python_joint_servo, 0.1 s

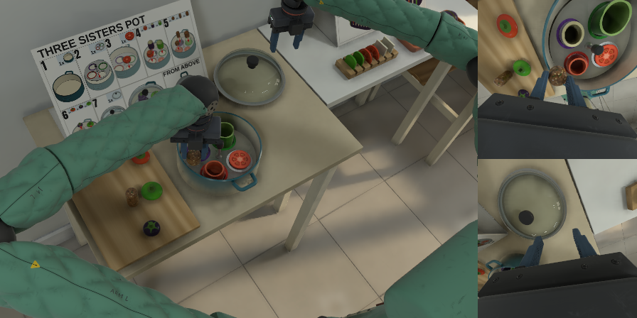R joints 105 25 -96 79 -77 93 -127, 894 -56 962, 0 0 -100, 2 -100 0, 58. L joints -44 126 51 124 111 -78 44, 618 268 928, 0 1 -100, -25 -97 -1, 34. Torso joints 459. Base. Camera -20 449 1917, 50 -24 -83, -28 -95 10
right.servo_j([1.841, 0.436, -1.673, 1.376, -1.339, 1.627, -2.223])
right.gripper.move(0.058)
left.servo_j([-0.765, 2.195, 0.896, 2.166, 1.939, -1.356, 0.769])
left.gripper.move(0.034)
torso.move(0.459)
base.move(0.000, 0.000, 0.000)

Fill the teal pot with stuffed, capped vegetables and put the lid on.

right.servo_j([1.842, 0.435, -1.673, 1.376, -1.339, 1.627, -2.222])
left.servo_j([-0.779, 2.256, 0.913, 2.178, 1.958, -1.314, 0.825])
left.gripper.move(0.033)
base.move(0.000, 0.000, -0.001)
